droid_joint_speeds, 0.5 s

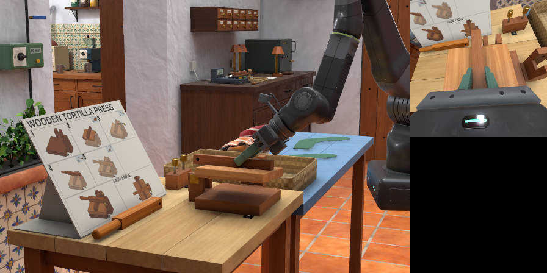R joints -34 40 117 -116 35 -18, 528 214 133, 74 -12 -66, -27 -96 -12, 28. Torso joints 472. Base. Camera 424 1796 468, 12 -98 -17, -99 -12 0

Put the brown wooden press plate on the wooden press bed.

[0.30, 0.07, 0.09, -0.58, 0.03, 0.40, 1.00, 0.000, 0.000, 0.000, 0.000]
